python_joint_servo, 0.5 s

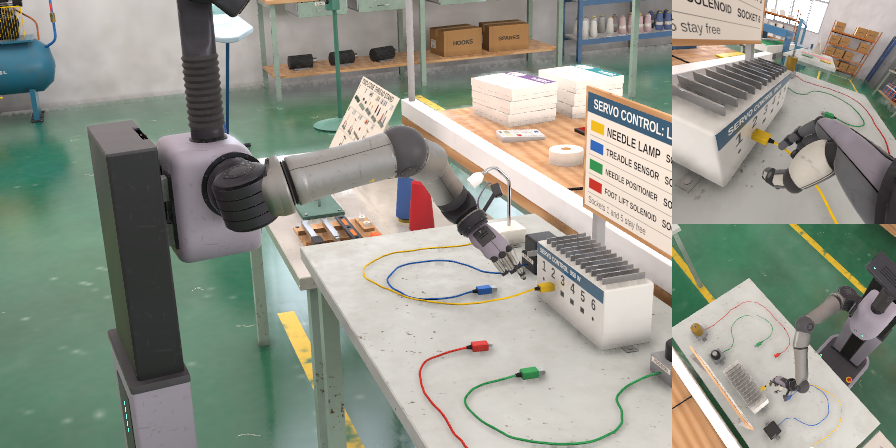R joints 104 11 44 75 75 81 -1, 616 -143 77, 54 -11 -83, -19 -98 0, 18, tips 12 18 104, 12 62 105, 5 36 61, -8 34 55. Torso joints 778. Base. Camera -332 -1651 820, 33 88 -34, 93 -37 -6
arm.servo_j([1.810, 0.192, 0.763, 1.301, 1.317, 1.416, -0.023])
arm.gripper.move(0.018)
arm.move_thumb(0.012, 0.018, 0.104)
arm.move_index(0.012, 0.062, 0.105)
arm.move_middle(0.005, 0.036, 0.061)
arm.move_ring(-0.008, 0.034, 0.055)
torso.move(0.778)
base.move(0.000, 0.000, 0.000)

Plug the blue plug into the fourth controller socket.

arm.servo_j([1.728, 0.018, 0.825, 1.325, 1.322, 1.523, 0.167])
arm.move_index(0.013, 0.062, 0.106)
arm.move_middle(0.005, 0.036, 0.062)
